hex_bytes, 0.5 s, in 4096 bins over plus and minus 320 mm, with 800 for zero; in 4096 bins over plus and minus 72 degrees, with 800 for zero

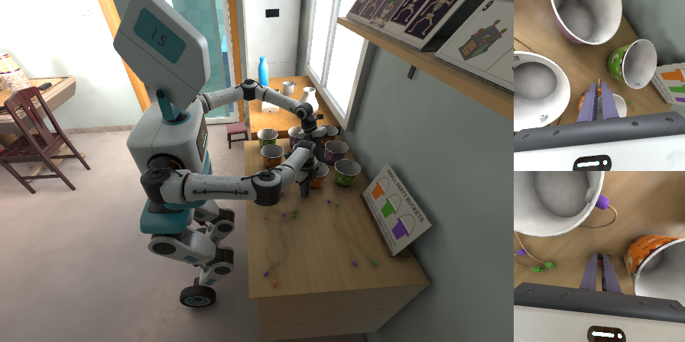R 192 785 711, 9 100 1, 71 -7 70, 10. L 286 712 853, 37 88 -30, 68 -47 -56, 10. Base. Camera 799, -2 67 75, 100 4 0

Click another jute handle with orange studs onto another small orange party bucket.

7FC80875F7F9805740FFF800800800800800800FFF800800800
